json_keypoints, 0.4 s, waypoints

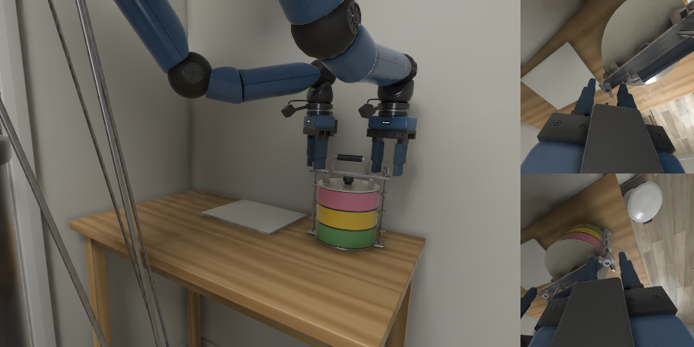R 639 -100 196, -2 0 -100, 7 -100 0, 42. L 562 56 195, -1 0 -100, -43 -90 0, 42. Base. Camera -35 -505 317, 58 79 -19, 81 -59 2
{"right": {"points": [641.1, -99.5, 315.9, 636.3, -68.7, 195.9, 640.9, -130.4, 195.9]}, "left": {"points": [562.9, 55.9, 314.7, 548.2, 28.2, 194.9, 574.9, 83.8, 194.6]}, "base": [0.0, 0.0, 0.000]}

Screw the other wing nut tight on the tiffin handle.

{"right": {"points": [640.6, -100.0, 316.2, 612.7, -82.1, 196.7, 663.7, -117.3, 195.6]}, "left": {"points": [563.1, 54.9, 314.4, 575.0, 27.5, 194.1, 548.4, 83.2, 194.6]}, "base": [0.0, -0.1, 0.000]}
